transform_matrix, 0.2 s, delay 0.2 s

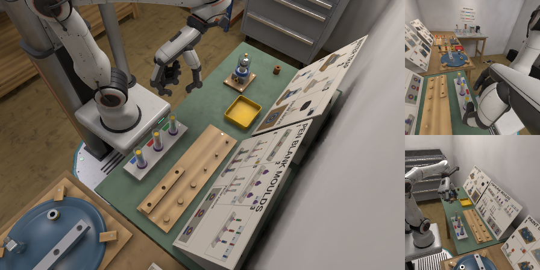R 340 52 184, 38 -29 -88, -60 -80 1, 23, tips 24 36 155, 24 98 156, 9 62 105, -14 57 93, -30 56 84. Camera 673 -351 802, -27 45 -85, 81 58 6
matrix: 0.702 -0.605 0.376 0.340 -0.529 -0.796 -0.293 0.052 0.477 0.007 -0.879 0.184; gripper: 0.023; thumb: 0.024 0.036 0.155; index: 0.024 0.098 0.156; middle: 0.009 0.062 0.105; ring: -0.014 0.057 0.093; little: -0.030 0.056 0.084

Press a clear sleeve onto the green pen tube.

done
